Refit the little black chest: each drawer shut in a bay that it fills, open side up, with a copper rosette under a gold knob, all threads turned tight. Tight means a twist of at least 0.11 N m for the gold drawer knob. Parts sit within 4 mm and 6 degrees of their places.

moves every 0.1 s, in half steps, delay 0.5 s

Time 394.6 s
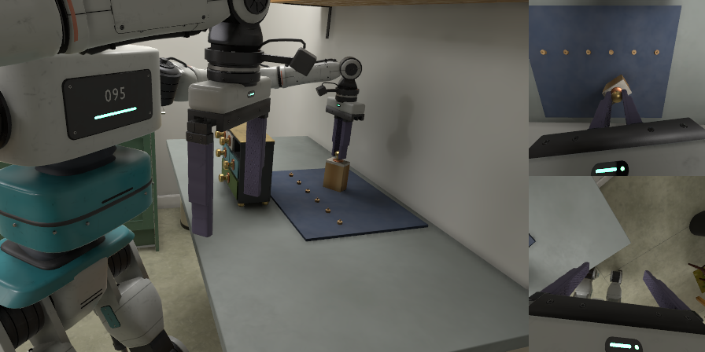C521 R492563375500600500459500409128e436508326 L564598550500600500475500597024e489544551

L501508503500610500500
L500508500502610501500
L500508500502612501500
L500508500502612501500
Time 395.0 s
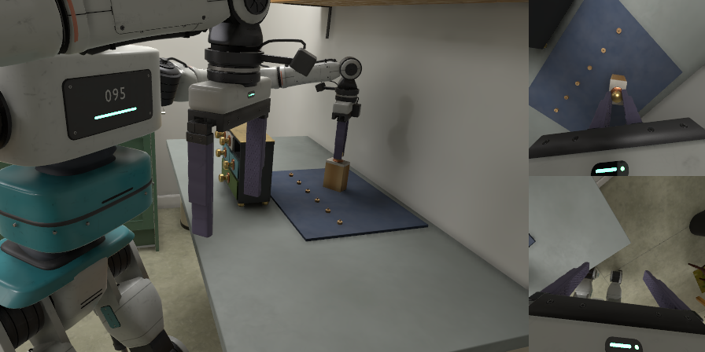C521 R492563375500600500459500409128e436508326 L563598550501600500564500577024e489544551

L502508501500612500500
L502508501500612500500
L500508500500610500500e494494505
L500508500500608500500
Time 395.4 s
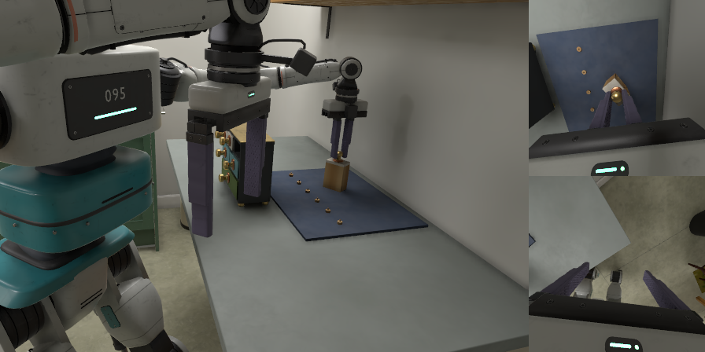C521 R492563375500600500459500409128e436508326 L563598550500600500599500514024e490544550

L500508500500596500500
L500508500500578500500
L502508501500554500500
L502508501500530500510
